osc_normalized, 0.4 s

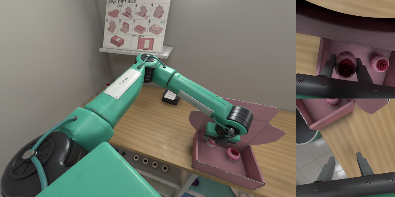R 579 -292 163, 2 15 -99, 100 2 2, 51. L 530 -1 95, 24 9 -97, 33 -94 0, 45. Base. Head 39 38. Camera 122 52 572, 60 50 -62, 63 -77 0

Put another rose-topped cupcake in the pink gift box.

[0.000, 0.000, 0.000, 0.000, 0.000, 0.000, 0.08, 0.026, -0.027, -0.349, 0.000, 0.000, 0.000, 0.21, 0.000, 0.000, 0.000, 0.000, 0.000]
